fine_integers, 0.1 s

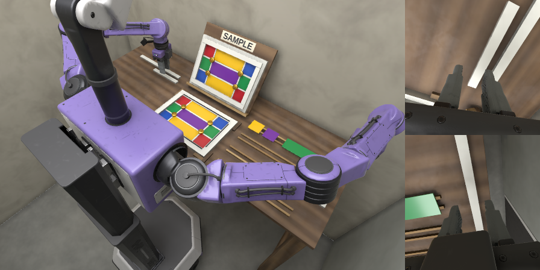R 566 -553 95, 0 0 -100, 2 -100 0, 38. L 506 349 76, 0 0 -100, 97 24 0, 31. Base. Camera -131 -449 819, 47 40 -79, 65 -76 0
56589,-55339,9525,31403,364,9,3785,50611,34939,7629,-19396,-24681,68,3090,0,0,0

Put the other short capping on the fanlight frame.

56585,-55344,9514,31403,364,4,3785,52346,37257,7616,-21569,-22800,-72,3090,6,4,-1
